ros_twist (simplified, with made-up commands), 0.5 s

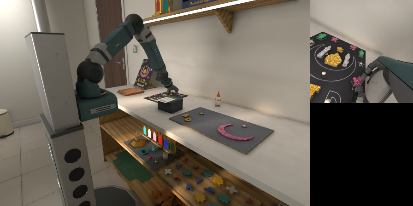R 657 57 12, 5 22 -97, 97 -24 0, 5, tips 18 32 107, 18 60 108, 7 44 67. Base. Camera -206 -765 379, 61 72 -32, 76 -65 -2

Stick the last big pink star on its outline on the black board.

twist: {linear: {x: 0.000, y: -0.001, z: -0.020}, angular: {x: 0.00, y: 0.00, z: 0.00}}
gripper: {position: 0.002}
thumb: {thumb_x: 0.000, thumb_y: 0.000, thumb_z: 0.000}
index: {index_x: 0.000, index_y: 0.000, index_z: 0.000}
middle: {middle_x: 0.000, middle_y: 0.000, middle_z: 0.000}
cmd_vel: {linear: {x: 0.000, y: 0.000}, angular: {z: 0.000}}
